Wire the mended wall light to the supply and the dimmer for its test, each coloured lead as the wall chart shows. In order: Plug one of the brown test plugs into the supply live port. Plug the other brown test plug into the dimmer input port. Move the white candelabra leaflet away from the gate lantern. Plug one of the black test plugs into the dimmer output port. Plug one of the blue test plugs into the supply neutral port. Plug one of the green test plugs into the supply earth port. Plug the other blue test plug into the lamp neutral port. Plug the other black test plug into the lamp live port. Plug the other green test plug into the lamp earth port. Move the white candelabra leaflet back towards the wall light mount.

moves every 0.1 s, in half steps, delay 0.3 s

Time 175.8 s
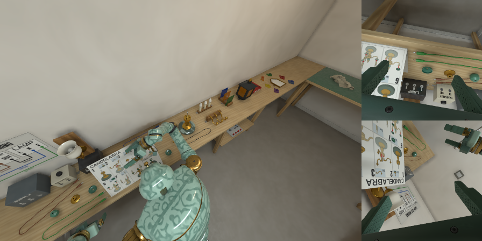C551 R417675321421544458529467410110e478701393 L376721252473585545413498451110e389722173

hold
R502496499 L501494498
R503486497e513480500 L502486499e503486497
R505472497e523464499 L502472499e508470494
R507458496501500502500e528454496 L505460497501500502500e511456491
R505452497e527450493 L505452497e512446489
R501444498e526442491 L502444499e510434488
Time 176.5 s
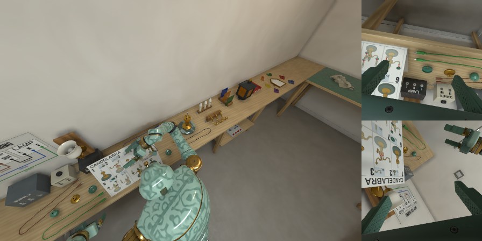C551 R417673320421544458529467410110e478699393 L376719252473585545413498451110e389721173

R502442499e524442490 L501442498e510432488
R502452499e519452491 L502452499e509442490
R502462501e517462492 L500460500e509452492
R500464500e517464492 L500464500e509454492
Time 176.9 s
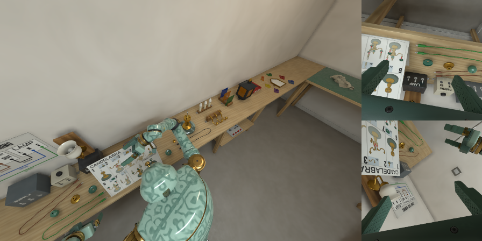C551 R417662320420544458530468410110e484688392 L377709252472585545413498451110e391709171

R500458500e517458491 L500458500e511450491
R502456499e517456491 L502456499e511444491
R502456499e517456491 L502454501e511442491
R500456500e517456491 L500456500e511444491
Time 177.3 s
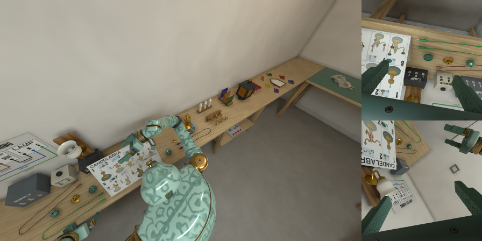C551 R418654320420544458530468410110e488679390 L377700252473585545413498451110e393697169

R499454502e517452491 L500454500e512440489
R500456500e517454492 L500456500e511442491
R500460500e515458492 L500458500e511446491
R499458502e515458492 L500458500e511442491
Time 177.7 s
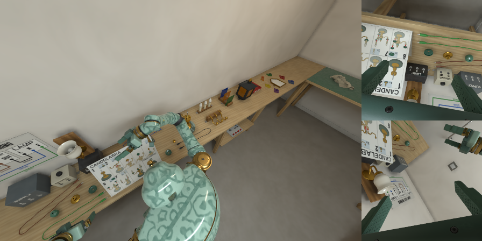C551 R418644320420544458530468410110e491670388 L377691252473585545413498451110e396685167

R499458502e515456492 L500458500e511438491
R499458502e515454492 L499458502500500500500e511438491
R499466502498500499500e514460494 L499464502e511446493
R498476501e514468496 L500474500e508460494
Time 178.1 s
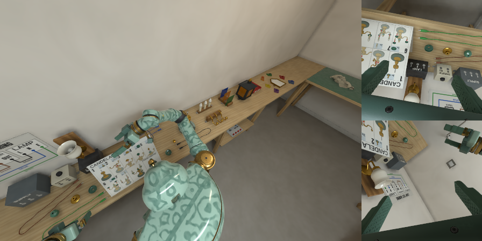C551 R417636320420544458530468410110e495660386 L377682252473585545413498451110e398673165

R498490501e511484499 L500488500
R500496500500500500500 L500496500501500498500
L500500500
L500498500500500500500
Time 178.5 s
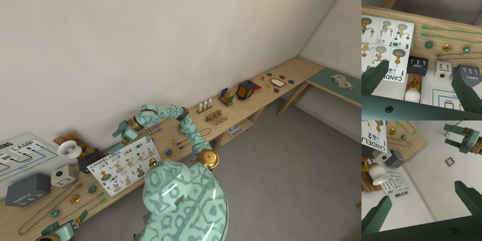C551 R417630320421544458530467410110e498652385 L376676252473585545413498451110e400661163

hold
hold
hold
R502498501498500499500
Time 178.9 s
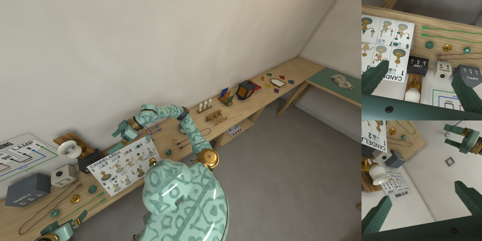C551 R417630321421544458530467410110e498651385 L376676252473585545413498451110e400660163

R504498501494498500500
R508496502487496502500
R513496504482494503500
R517494507478492504500e516532509
R519492508474492505500e522538511
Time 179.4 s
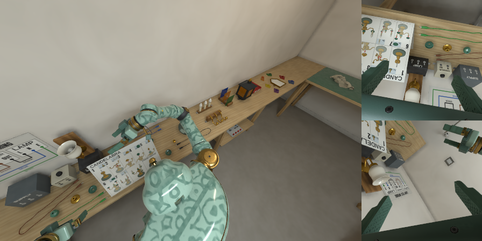C551 R417629321421543457530466411110e499652385 L376676252473585545413498451110e400660163

R521488513469492505500e526546512
R526486518465492506500e528552510
R531482524460492507500e535558510
R535480531456492508500e541562508
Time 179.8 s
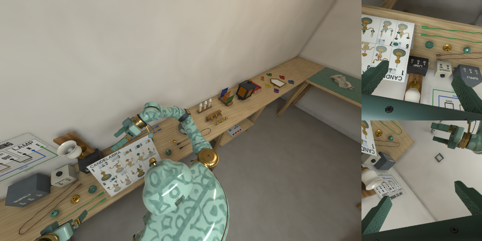C551 R420628322422534447535453419110e502659387 L376676252473585545413498451110e400660163

R538478540453494511500e549564504
R542476550450496512500e556566502
R546474557447498511500e561564497
R549476567445502511500e567562493
